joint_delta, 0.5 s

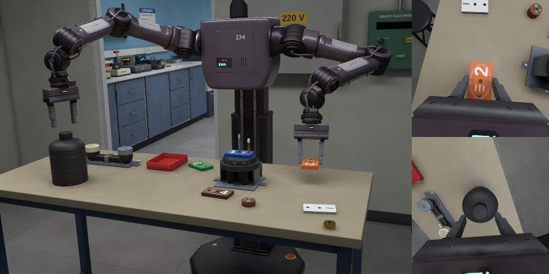R joints 116 39 -142 55 -71 36 -147, 585 -457 212, 0 0 -100, 94 -34 0, 66. L joints -46 70 24 134 -60 -38 -64, 347 339 73, 36 5 -93, 13 -99 0, 53. Torso joints 733. Base. Camera 1794 584 501, -90 -38 -23, -38 92 -3

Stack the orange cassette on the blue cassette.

L575605552544436717315490 B500500500
